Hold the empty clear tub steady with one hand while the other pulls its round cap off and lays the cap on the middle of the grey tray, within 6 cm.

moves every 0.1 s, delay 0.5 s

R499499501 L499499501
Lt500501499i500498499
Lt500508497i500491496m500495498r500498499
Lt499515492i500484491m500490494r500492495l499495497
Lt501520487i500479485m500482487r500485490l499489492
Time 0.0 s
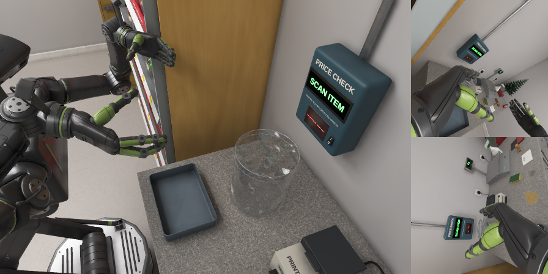C545 R471590356582499558553541426096t515488623i521606624m504606625r487607622l472604602e395595279 L462598430520503402402493480096t515512623i521394624m504394625r487393622l472396602e409666497

Lt501517487i500484488m500482486r500483488l498483485
Lt500510491i500490490l499487488
Li500495494m500493494r500492494
Lt499501498m500497498r500494495l499496495
Lt500500499l499496496
R504505498500498501500 L502501494501499500500
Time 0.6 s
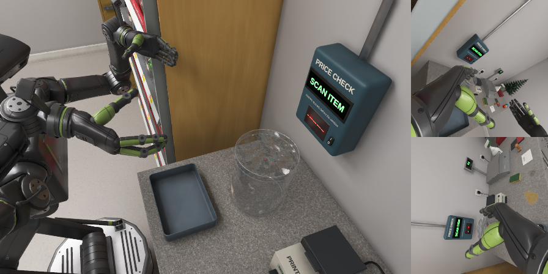C545 R471590356582499558553541426096t515488623i521606624m504606625r487607622l472604602e395595279 L462598430520503402402493480096t516529614i521378615m504380616r487382614l471388597e409666497

R512515495500494504500t500501500i500499500m500499500r500499500l500499500 L507504484502499500500
R521528491500490507500t500504501i500498501 L515507473503498501500
R528537488500487510500t500511503i500494502m500496501 L523510466504497501500
R530541487500486512500t500509502i500496501m500497500 L527511464506496501500
R528541488500485512500t500503501i500498501r500499500l500500501 L529512465506495501500
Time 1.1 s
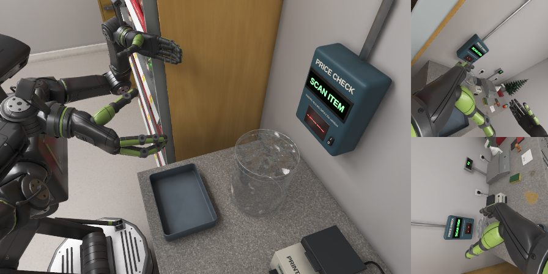C545 R471590356582499558553541426096t515488623i521606624m504606625r487607622l472604602e395595279 L462598430520503402402493480096t515536607i521371607m504370608r487370605l470377586e409666497

R524541489500485512500t500496499i500501500r500498500l500499501 L530511469506495501500
R522541489499486512500i500504499m500499500r500499500l500500501 L532511473506495501500e511480490
R521541489499486513500t500501500r500497500l500498501e530569510 L534510476506495501500e507470499
R519541488499487513500t500513502i500496501m500496500r500496500l500497502e520556512 L537510481506495501500e508471494
R519541486499487514500t500503501i500499500m500499500e510540510 L539511485505496501500e512481484
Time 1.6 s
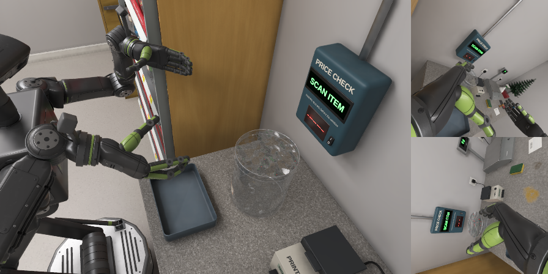C545 R484608351566511574560551438088t515498626i521599626m504603626r487606622l472603602e411624268 L474604414525511404404493474096t515536606i521370607m504370608r487369604l469375583e418662487

R519541484499488514500t500517501i500491502m500495500r500497500l500499500e504525507 L541511488505496501500e513488479
R519540484500489515500t500494498i500499499m500498500e501513503 L542512491505496501500
R520539483500490515500t500506500i500496501m500496500r500498500l500498501e502500501 L543512495505497500500
R522538484501492516500t501519499i500489501m500492500r500498500l500499501e508494503 L543515500504498500500
R525536485502494517500t500501500i500499500m500498500r500497500l500498501e516499509 L541517505502498500500
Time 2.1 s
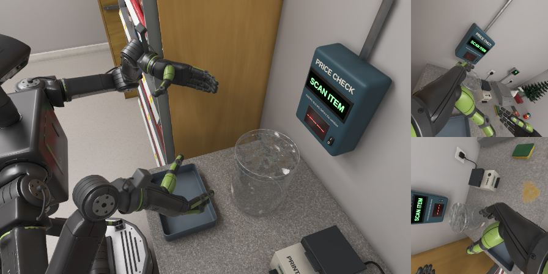C545 R494629345543523587561564453088t515498626i521601626m504601625r488602622l472600605e423653271 L491610401532522408406495467096t515536606i521370607m504370608r487369604l469375583e422652483

R528533489504496517500t500509499i500495500m500496500r500498500 L539521508501499500500
R531531495505499517500t500490499i500508499m500500499r500498500l500498501 L537526509501500499500e505498484
R532527503507502517500t500501499i500502500m500497500 L532532511500501499500e502497492
R533521510509504516500t500488498i500505498m500501500l500498501 L525536512498502498500e501500497
R532515518510506514500t500491499r500498500 L517540513497502498500e500509499
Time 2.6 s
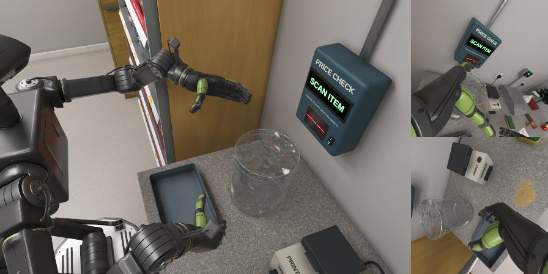C545 R505652336517530594549580465069t515510626i521592627m504595625r488598622l472598606e426659273 L515618396536531412408497462096t515536606i521370607m504370608r487369604l469375583e428647471

R533509527511508512500i500501499 L513544516497502498500e499515500
R497497502499499499500t500498500i500502500 L499498504500500500500
Rt500504500i500499500m500499500 L500500505500500500500
R490495493i500499500
L501499505
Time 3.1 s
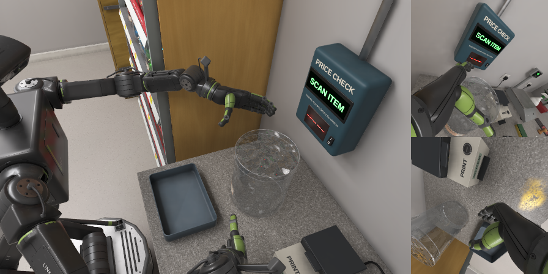C545 R523668335507519598519596480071t515506625i521594626m504592625r488595622l472595607e446665291 L534636399534531411407499464096t515536606i521370607m504370608r487369604l469375583e429648465

R499499500 L501500505
L500500501500500500500
R499498501 L498500498
R500499502 L498500495
L498500494
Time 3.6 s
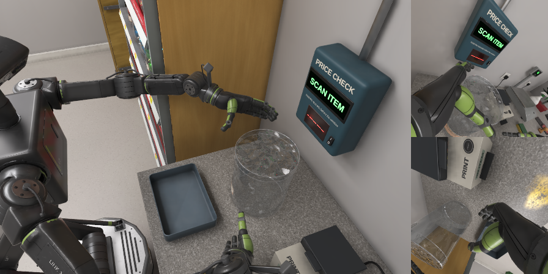C545 R525668336507518598517597481074t515505625i521595626m504592625r488594622l472595607e446665291 L534637399534530411407500464096t515536606i521370607m504370608r487369604l469375583e429648465

L497499494
R497498499
hold
hold
Rt500495500i500498500m500501500
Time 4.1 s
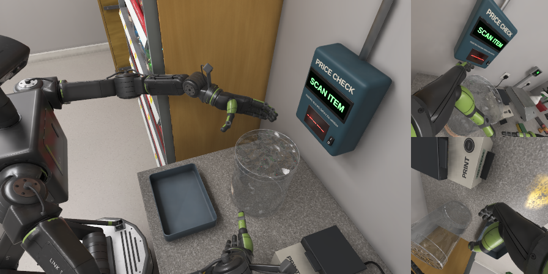C545 R525668337507518598517597481072t515506625i521595626m504592625r488594622l472595607e446665291 L534637399534531411407500464096t515536606i521370607m504370608r487369604l469375583e430648465

L498499501e501506494
Le502511490
Le502514487
L498498500e502512486
Le501512486
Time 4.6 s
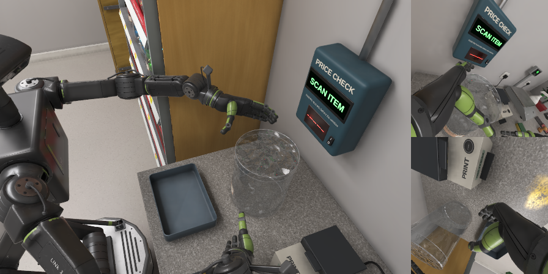C545 R525668336507518598517597481072t515506625i521595626m504592625r488594622l472595607e446665290 L534637397534531411406500465096t515536606i521370607m504370608r487369604l469375583e430648464

Le501509488
hold
hold
hold
hold
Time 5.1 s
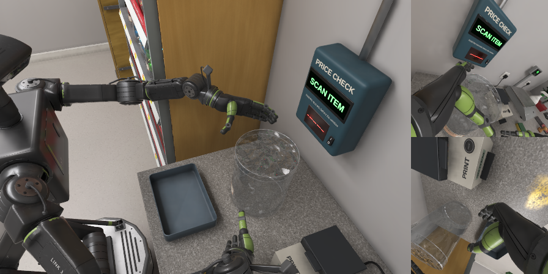C545 R525669336507518598517597481076t515501625i521593626m504593625r488594622l472595607e446665291 L534637397534531411407499464096t515536606i521370607m504370608r487369604l469375583e430653460

R506500506502502502500 L496500505499494499500
R513501512505504504500 L494503509498488498500e496509513
R517501517507505505500 L493509510497485498500e495511515
R517501519507505506500 L494514509497485498500e495513510
R517502520507505506500 L495527507497490498500e494516510
R516502520507505506500 L497538505e493519508
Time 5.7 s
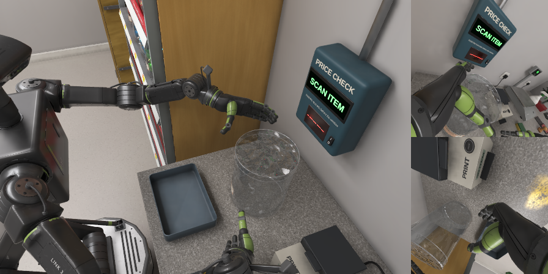C545 R525668336507518598517597481076t515501625i521593626m504593625r488594622l472595607e446665291 L534637397534531411407499464096t515536606i521370607m504370608r487369604l469375583e430656458

R512502518507505505500 L498539503e493520503
R508500515505504504500 L499530501
R503500508 L498516500500500500500
R499499503501501500500
R498498501 L498498500
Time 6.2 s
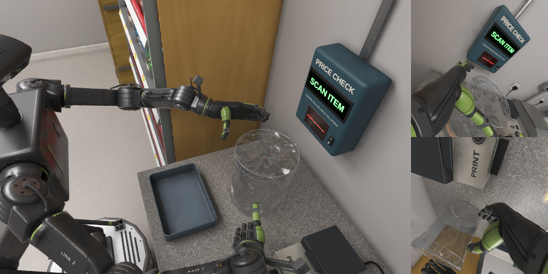C545 R534669345514508599506599491077t515501625i521593626m504593625r488594622l472595607e453665300 L533644401554526420417501444096t515536606i521370607m504370608r487369604l469375583e427663465

R498498500500500500500
hold
hold
hold
hold
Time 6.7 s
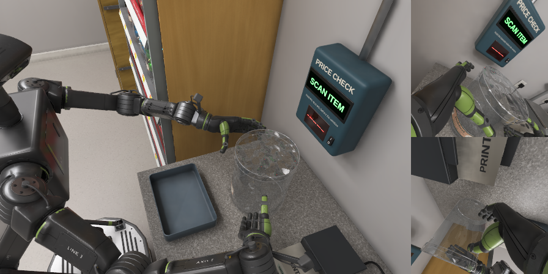C545 R539670351519501598500600499077t515501625i521593626m504593625r488594622l472595607e456665305 L533658402555525420417500444096t515536606i521370607m504370608r487369604l469375583e425670466

R497498501 L498498501
R496497501 L497497501
R497497501
hold
L498499501
hold
R498499503 L498500499
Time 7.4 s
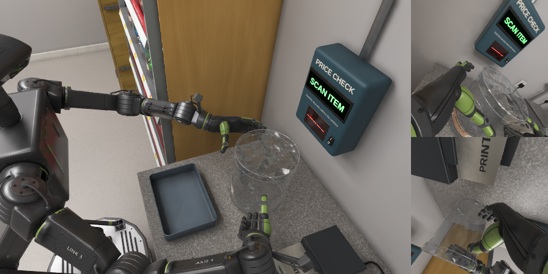C545 R539670351519501598500600499077t515501625i521593626m504593625r488594622l472595607e455666304 L533658402555526420417500444096t515536606i521370607m504370608r487369604l469375583e425670466

R497500509 L499503493
R497501515 L501506488500500501500e504496491
R499500517 L504507486e506490491
R501499517 L506506488e507488490
R501498515 L505505491e505491491
R500498511 L503503494e504493492
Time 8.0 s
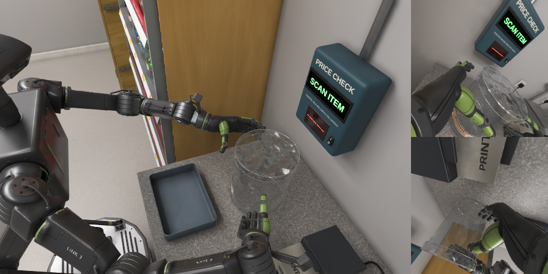C545 R539670351519501598500600499077t515501625i521593626m504593625r488594622l472595607e455666304 L532658401555526420417500444096t515536606i521370607m504370608r487369604l469375583e425670466

R499498509 L501502492e503494492
R499498508 L500501490e503495491
R500499508 L498501487i500504503e503496491
R500498509t500497500i500502500m500503500r500502500l500502499 L497501487i500506505m500504502e503495492
R499497508m500504501 L497502489i500508507m500506503e503494494
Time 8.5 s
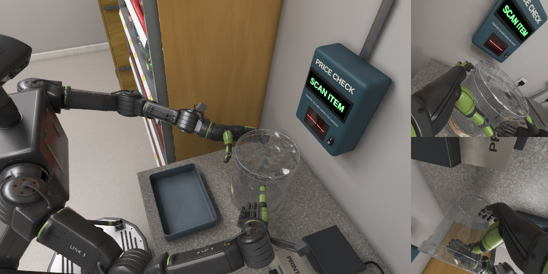C545 R540670360519501598500600499077t515501625i521593626m504593625r488594622l472595607e457667308 L536662395554526420417499444096t515536606i521369606m504369608r487369604l469375583e427666461

R499496508t500494500i500505500m500507501r500504500l500504498 Li499511509m500508505e502494496
R499496507t501494500m500507501 L496502491499503500500i499512510m500509505r500501501
R499496507t501492499i500505500m500510500r500505500l500504498 L496502491i498514510m499510506r500502501e502495497
R499496506t501494499m500509500 L495503490i498515510m499510506r500501501e503493498
R499495506t501492498i500504500m500511500r500505500l500503498 L495503490i498516510m498511506e502494498
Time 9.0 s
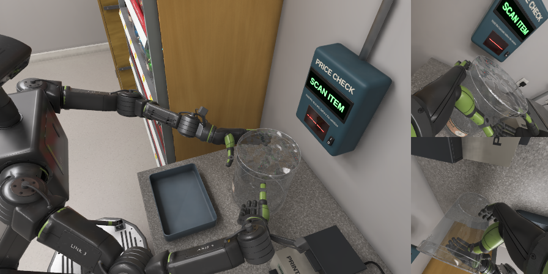C545 R540670361519501598500600499079t515499625i521594626m504594625r488595622l472596607e457667309 L537663393557526422419500441096t515536606i522363601m504364605r487368604l469375583e428664459

R499494506 L495503490i498516510m498511505e502495497
Rt502491497 L495504490i497517510m498511505e502495497
R499494507t503491497l500501500 Li497517511m498511505
Rt503491497m501500500 Li496518511
Rt503491497m501498500 Lm497510505
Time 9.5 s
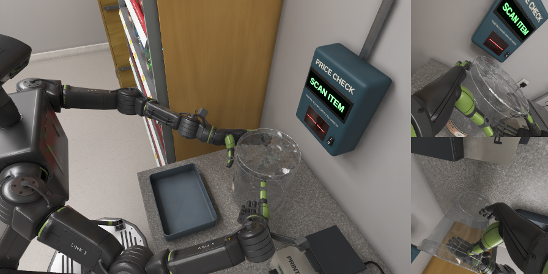C545 R540670361519502598499600498093t514494625i521601626m504603625r488601622l472600604e457667309 L537663393557526422419501441096t515536606i523365603m505366606r488369605l469375583e428662460

Rt503491497m500496501 Li495518510
Rt505491497i500502499m500495501 Li495518510
Rt505489496i500505498m500497501r500503500l500502499 Li495518510
R499493508t503489496i500506498m500497502 L494504489i496518510
R499492508t503490496i500508497m500497502 Li496518510e502496496
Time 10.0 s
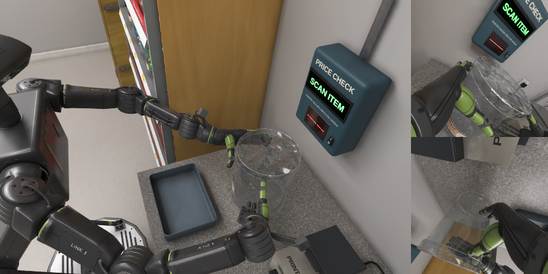C545 R540669361519502598499600498096t514492624i521602626m504610624r488603622l472603603e457666309 L537664393558526423419502441096t515536606i523368605m505370608r488369605l469375583e429661461

Rt502490496m499496502 Li496519510
Rt504489496i500502499m499495502 Lm499507503
Rt500489496i500501500m499494502 Lm499506503
Rt502488496i500501500 Lm499505503
Rt499487495m499494502 L494503487
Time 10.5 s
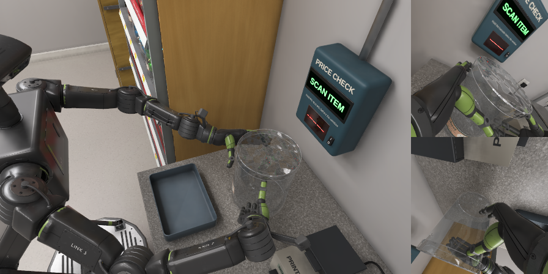C545 R540669361519503598499600497096t516492623i521604625m505609624r488606622l472604602e457666309 L537664393558526423419502441096t515536606i522369606m504371609r488369605l469375583e429661461

R499493510t502486495m500493503 L495504484m499504502e503496491
R499492511t500486495 L495504483e503494491
Rt503486494m501493502 Li496519510m500504502
R500492511t502486494
Rt502485494m501492502 Li496521511
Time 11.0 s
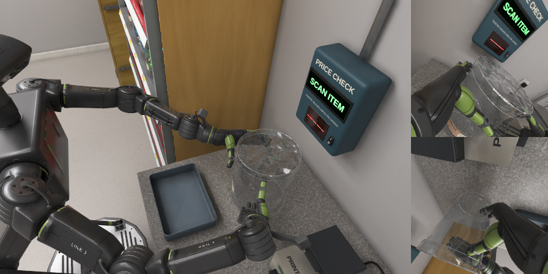C545 R540669361519504598499600496096t515492623i521605624m504609625r488606622l472604602e458666309 L537664393558526423420502441096t515536606i521370607m503371609r488369605l469375583e429660461

hold
Rt502484493
R499491510505499498500t503484493 L493504485i496522511
R499490510506499498500t505487494 Le502497494
R500492510t504496499m501488503 L494505487i495522511e502493496
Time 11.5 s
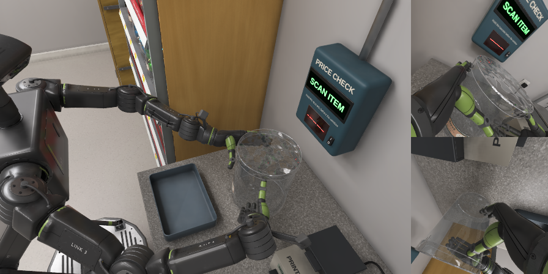C545 R540669361519505598498600495096t515491623i521605625m504608625r488606622l472604602e458665309 L538664393558526423420502440096t515536606i521368606m504370608r488369605l469375583e429659460

R500493510505500498500t499506504m501486503 Le502492496
Rt496511506m501485503 Li495523511
Rt496512505m501483503
Rt497512504m502482503 Lm499504502
Rt497512504m502482503 Li495523511
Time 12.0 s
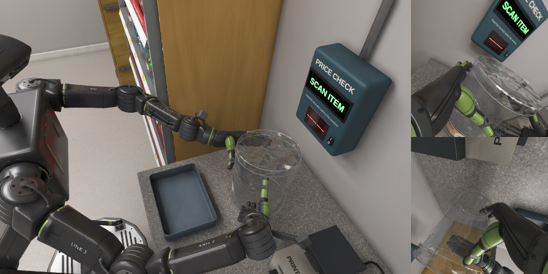C545 R540668361518504598499600496096t519475617i521606624m503612624r488606622l472604602e458665309 L537664392558526423420502440096t515536606i522369606m504370608r488369605l469375583e429658461

Rt498512504i500501500 Li495524511
Rm501485503
Rt498510503m501486503
hold
Rm501489502 Li495524512
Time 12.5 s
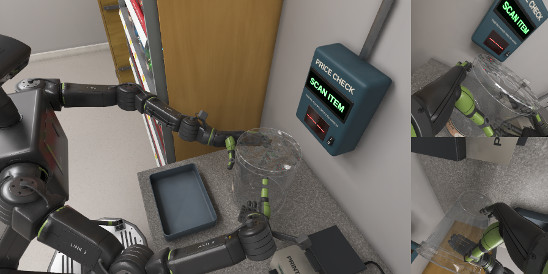C545 R540667360519502598499600498096t516483621i521605624m504608625r488606622l472604602e458665309 L537665392558526423420502440096t515536606i521369606m504370608r488369605l469375583e429657461

Rm501491502 Li495525512
R499496512503499499500t499505501m500493502
Rt500504501m500494502
Rm500495502
Rt501503501m500495502 Lm499503502
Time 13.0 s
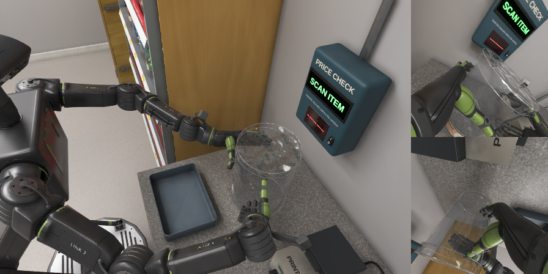C545 R540667360519502598499600498096t514490624i521606624m504602626r488606622l472604602e458665309 L537664393558526423420502440096t515536606i521369606m504370608r488369605l469375583e429657461

Rm500496502 Li495526512
Rt501502501m500497502
Rm500498501
Rt501501500m499498501
R500498512m499499501 Li495527512
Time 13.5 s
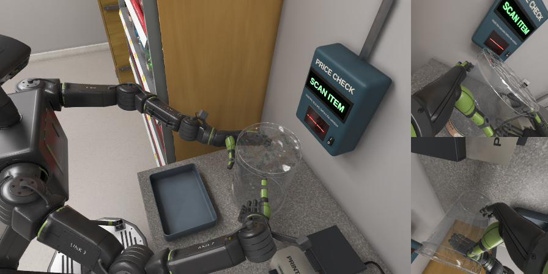C545 R540667360519501598499600499096t514490624i521606624m505602626r488606622l472604602e458665309 L537664393558526423420502440096t515536606i521369606m504370608r488369605l469375583e429657461

Rt502501500m499500501 Lm500503501
hold
R499498512t502501501m500501502
Rt503502501m500501502
Rm500502502 Li496528513
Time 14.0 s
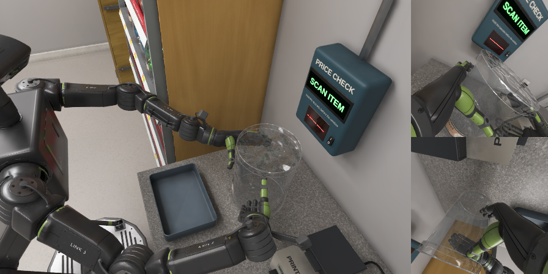C545 R540667360519501598500600499096t514489623i521606624m504603626r488606622l472604602e458665309 L537664393558526423420502440096t515536606i521369606m504370608r488369605l469375583e429657461

hold
Rm499503501 Lm500503502
hold
Rm499503500 Li495528513
Rm499504500
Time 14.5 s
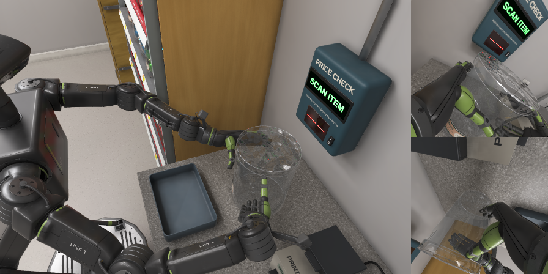C545 R540666361519502598500600498096t515488623i521606624m504604626r488606622l472604602e458665309 L537664393558526423420502440096t515536606i521369606m504370608r488369605l469375583e429657461

Li495529513
Rt503502500
Rm499504500
Lm500502501
Rm499505501
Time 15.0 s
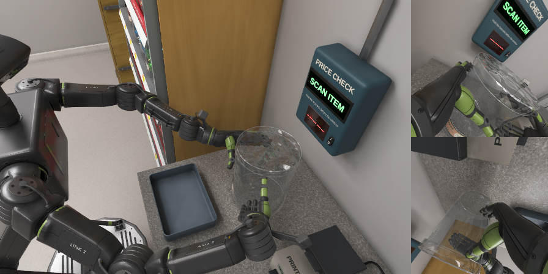C545 R540666361519502598500600498096t515488623i521606624m504605626r488606622l472604602e458665309 L537664393558526423420502440096t515536606i521370606m504370608r488369605l469375583e429657461

Rt503503501
Rt503504501
Rt503504501
Rm499504500
hold
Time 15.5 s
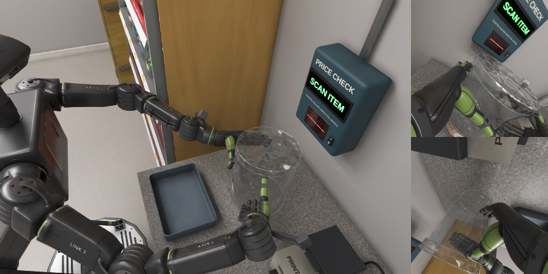C545 R540666361519501598500600499096t515488622i521606624m504605625r488606622l472604602e458665309 L537664393558526423420502440096t515536606i521370607m504370608r488369605l469375583e429657461

Rm500499500
Rm500497501
Rm500495501
Rm501494502
Rm501493502 Li495530512m499502501
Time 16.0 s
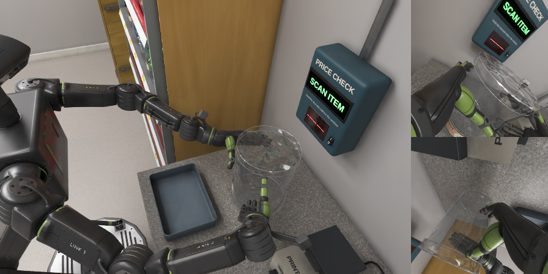C545 R540666361519500598500600500096t515489623i521606624m503611625r488606622l472604602e458665309 L537664393558526423420502440096t515536606i521370606m504370608r488369605l469375583e429657461

Rm501492502 Lt500499501i495530513
Rt503503500m501491502
hold
Ri500499500m501490503 Lm500501501
Rm501489503
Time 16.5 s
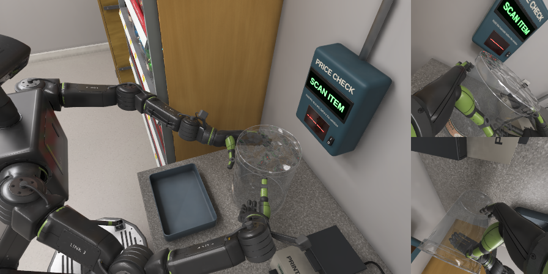C545 R540666361519500598500600500096t515489623i521606624m503612624r488606622l472604602e458666309 L538664393559526423420502440096t515537606i521369606m504370608r488369605l469375583e429657461

hold
Ri500501500m500488503
Rm500487503 Lm500502501
Rm500487503
Rm500486503
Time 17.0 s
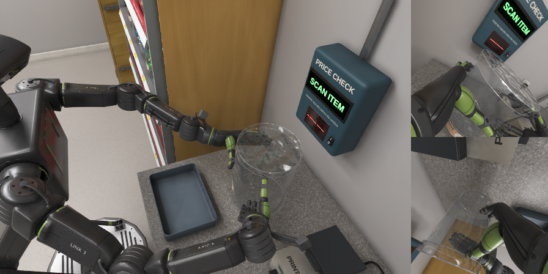C545 R540667361519500598500600500096t516489622i521605624m504611624r488606622l472604602e458666309 L538664393559526423420502440096t515536606i521370606m504370608r488369605l469375583e429657461

hold
Rt502503501m500486503
Rm500485502
Lt501500500
Rm500485502
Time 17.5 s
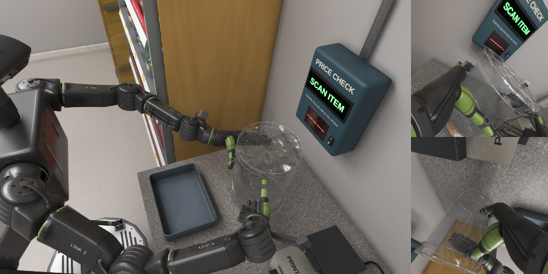C545 R540667361519500598500600500096t516489622i521606624m504609625r488606622l472604602e458666309 L538664393559526423420502440096t515536606i521369606m504370608r488369605l469375583e429657461

L493505484
hold
hold
hold
Lt499500500
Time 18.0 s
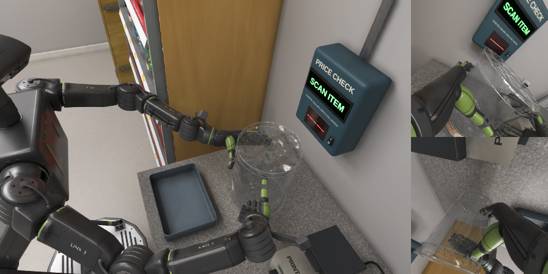C545 R540667361519501598500600499096t516488622i521606624m504606625r488606622l472604602e458666309 L538664393559526423420502440096t515536606i521370606m504370608r488369605l469375583e429657461

Rt501503500m501487503
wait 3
Lm501502501
hold
hold
Lm500502501
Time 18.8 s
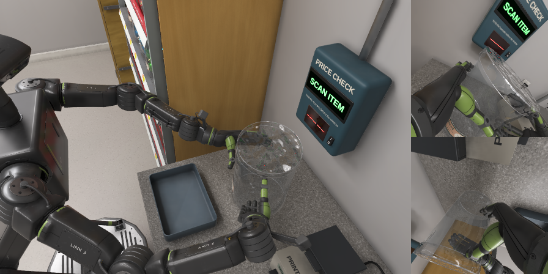C545 R540667361519501598500600499096t516489622i521606624m504607625r488606622l472604602e458666309 L538665393559526423420502440096t515536606i521370606m504370608r488369605l469375583e429657461

hold
hold
Rm500487502
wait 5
Lm499502501
Rm501487501
hold
hold
Rt502502501
Rm500492502 Lt500499500
R499498510m500494502 L494503488t500499499
R499499509m500496502 L495502492m500501501
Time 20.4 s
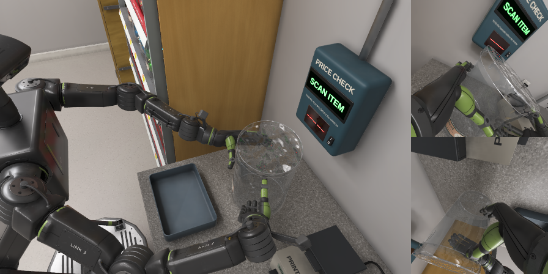C545 R540667361519501598500600499096t515490622i521606624m504605625r488606622l472604602e458666309 L538665393559526423420502440096t515536606i521370606m504370608r488369605l469375583e429657461

R499502507m500497503 L496501496i496530512
R498506505m500499502 L497500499
R498508503m500502502 L497501498t502499501i496526510m500499499
R498509502t499498500m500507501 L496502497i496522509
R498507499t498497500m500509500 Li497518507
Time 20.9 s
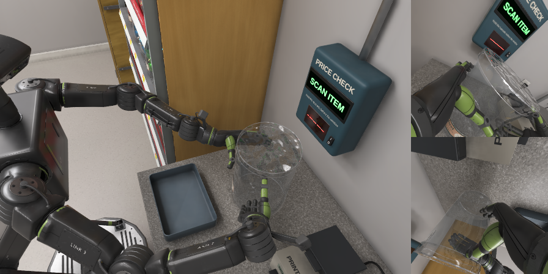C545 R540667361519501598500600499096t516489622i521606624m504601625r488606622l472604602e458666309 L538664393558526423420502440096t515537605i521370607m504370608r488369605l469375583e429657461

R497504495t498497500m500510499 Li497515506
R497500491m499509499 L496501494i498510504
R496497488m499507499 Li499505502
R496497491 Li500501500
R497497497 Lt499500501i501497499
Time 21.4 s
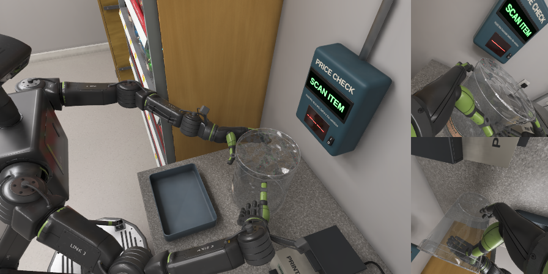C545 R539670360518501598500600499095t517491623i521606624m504597627r488606622l472604602e457667308 L538664396557526422419501442096t515536605i520380612m504370608r488369605l469375583e429656463

Rm500499499 Li502490496
R498498501m500497500 L498499501t499501500i502486493
L498499501i502488493
Ri499500500m500494500 Li502492495
Ri498500500m500475497r500485501l500496502
